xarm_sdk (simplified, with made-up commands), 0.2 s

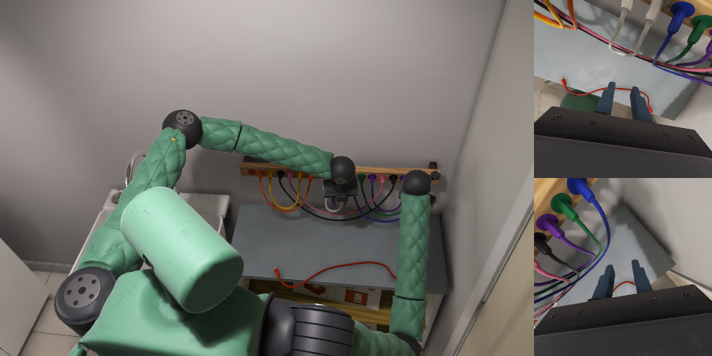R 766 -485 272, 32 -13 -94, -45 -89 -3, 31. L 747 -220 290, 19 4 -98, 21 -98 0, 28. Camera -262 -316 1534, 64 22 -73, 21 -97 -11
right.set_servo_cartesian([766.3, -484.5, 272.4, -178.3, -19.9, -27.6])
right.set_gripper_position(241)
left.set_servo_cartesian([746.9, -220.5, 290.2, 179.8, -11.2, 12.1])
left.set_gripper_position(215)

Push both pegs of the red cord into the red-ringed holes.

right.set_servo_cartesian([736.6, -483.2, 255.6, -178.2, -19.8, -37.1])
right.set_gripper_position(264)
left.set_servo_cartesian([709.0, -197.9, 273.7, 179.9, -11.1, 14.1])
